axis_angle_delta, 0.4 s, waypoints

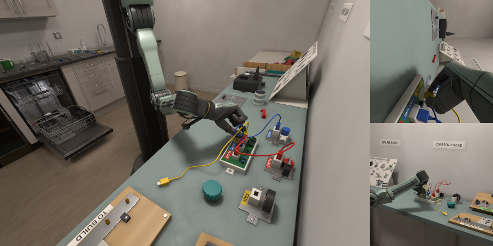R 689 106 60, 71 35 -61, -42 91 3, 4, tips 17 41 148, 22 74 150, 8 54 75, -13 52 67. Base. Camera 1008 -335 459, -72 42 -56, 54 84 -6

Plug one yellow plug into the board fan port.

position: 0.1 0.1 0.2; rotation: 0.82 -0.56 -0.09 0.2; gripper: 0.0; thumb: 0.1 0.1 0.1; index: 0.0 -0.2 0.0; middle: 0.0 0.0 0.0; ring: 0.0 0.0 0.0
base: 0.0 0.0 0.0
